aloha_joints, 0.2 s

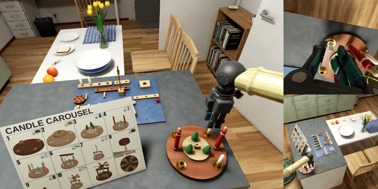R joints 129 80 37 116 90 75 -53, 583 -514 121, 0 0 -100, -100 9 0, 28. Torso joints 742. Base. Camera 158 -214 698, 73 -3 -69, -8 -100 -4
[2.260, 1.404, 0.651, 2.017, 1.566, 1.312, -0.920, 0.25, 0.742, 0.000, 0.000, 0.000]

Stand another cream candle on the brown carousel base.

[2.265, 1.352, 0.666, 2.031, 1.602, 1.313, -0.882, 0.25, 0.742, 0.000, 0.000, 0.000]
